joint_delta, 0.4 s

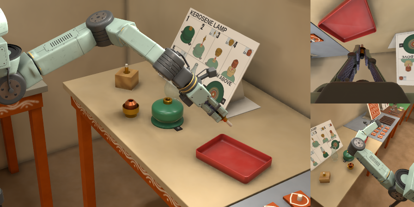R joints 0 110 89 93 111 82 -81, 740 -436 154, 64 -17 -75, 25 97 0, 11. Torso joints 564. Camera -151 -1477 959, 47 73 -50, 85 -53 1

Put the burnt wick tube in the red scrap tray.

R587461603498687469366489
